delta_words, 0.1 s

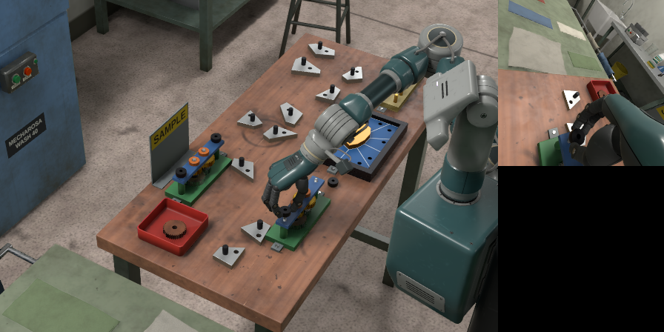R 121 1246 1321, 1 100 -2, -96 0 -28, 18, tips 15 31 124, 24 64 125, 6 64 125, -10 43 56, -22 42 51. Base. Camera 1347, 2 65 76, 100 -3 0

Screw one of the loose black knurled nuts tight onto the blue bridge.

R down 5 away 1 tipaway 0 close 15t501513496i499493498m500495498r500500500l500500500 B500500500
